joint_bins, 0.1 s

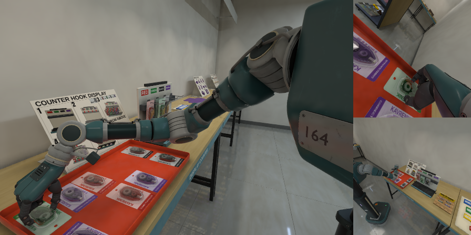R joints 32 42 -27 79 69 -62 -50, 608 -264 21, 14 -10 -98, 58 81 1, 23, tips 15 20 124, 14 72 125, 7 44 67, -10 40 59, -21 40 53. Torso joints 713. Base. Camera 327 156 400, -16 -94 -28, -99 17 2

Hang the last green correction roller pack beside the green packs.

129 130 129 133 129 124 131 22 128 128 128 128 128 128 128 128 128 128 128 128 128 128 128 128 128 128 128
